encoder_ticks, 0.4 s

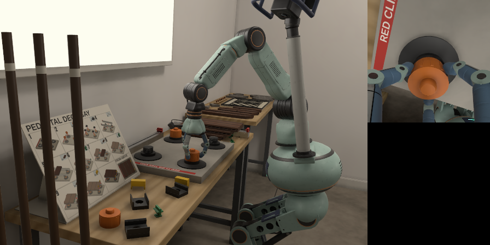R joints -50 25 101 -12 46 156, 306 380 74, 0 1 -100, -15 -99 -1, 52, tips 0 -34 146, 29 16 146, -30 17 146. Torso joints 140. Base. Camera -95 1638 499, 32 -92 -22, -94 -34 5
1483,2337,3199,1916,2573,3820,52,0,-34,146,29,16,146,-30,17,146,140,0,0,2048

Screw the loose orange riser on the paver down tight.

1483,2337,3200,1915,2572,3950,27,0,-27,144,21,13,143,-22,11,143,140,0,0,2048
